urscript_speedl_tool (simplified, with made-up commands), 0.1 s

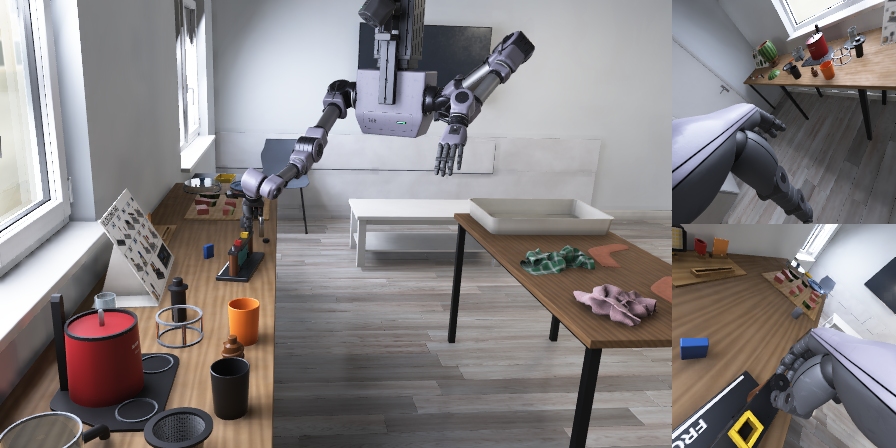R -301 624 2064, 0 100 0, -18 0 98, 19, tips 14 29 124, 22 64 125, 5 62 125, -12 43 56, -28 40 51. L 351 337 1810, 0 100 0, 41 0 91, 96, tips 15 12 123, 26 -105 124, 5 -106 125, -16 -106 122, -40 -102 103. Base. Camera 743, 1 28 96, 100 -3 0

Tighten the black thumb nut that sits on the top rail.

right: speedl(in_tool([0.001, -0.003, -0.001, 0.01, -0.01, -0.27]), a=5)
right: rq_move(201)
right: set_thumb([0.000, -0.011, 0.000])
right: set_index([0.000, 0.010, 0.000])
right: set_middle([0.000, 0.010, 0.000])
right: set_ring([0.000, 0.000, 0.000])
right: set_little([0.000, 0.000, 0.000])
left: speedl(in_tool([0.000, 0.000, 0.000, 0.00, 0.00, 0.00]), a=5)
left: rq_move(0)
left: set_thumb([0.000, 0.000, 0.000])
left: set_index([0.000, 0.000, 0.000])
left: set_middle([0.000, 0.000, 0.000])
left: set_ring([0.000, 0.000, 0.000])
left: set_little([0.000, 0.000, 0.000])
set_base([0.000, 0.000, 0.00])
